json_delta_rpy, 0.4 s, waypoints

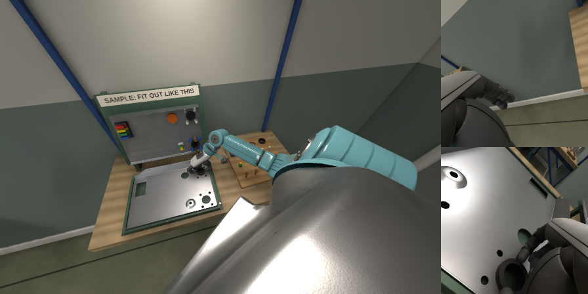R 426 -317 23, -1 -4 -100, 60 80 -4, 24, tips 17 20 107, 17 73 108, 6 45 63. L 362 302 255, 0 0 -100, -100 0 0, 96, tips 15 12 123, 21 -106 124, 4 -106 125. Base. Head -50 46. Camera 84 -61 633, 45 -53 -72, -76 -65 0

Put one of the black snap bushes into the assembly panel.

{"right": {"position": {"x": 0.1, "y": 0.3, "z": 0.4}, "grip": 0.29, "thumb": {"thumb_x": -0.4, "thumb_y": -2.6, "thumb_z": 0.0}, "index": {"index_x": -0.2, "index_y": 2.6, "index_z": 0.0}, "middle": {"middle_x": 0.0, "middle_y": 0.0, "middle_z": 0.6}}, "base": {"forward": -0.2, "left": -0.1, "turn_left": 0.0}}
